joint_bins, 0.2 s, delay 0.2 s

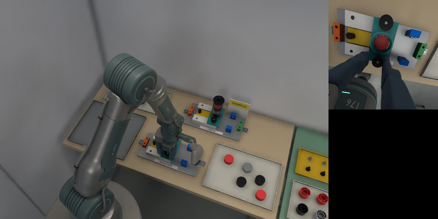R joints 8 29 132 0 19 165, 416 -55 67, -1 0 -100, 12 -99 0, 35. Torso joints 249. Base. Camera -148 -421 1261, 50 35 -79, 55 -84 -2

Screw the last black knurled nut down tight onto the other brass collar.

128 129 125 127 130 86 98 128 128 128 128
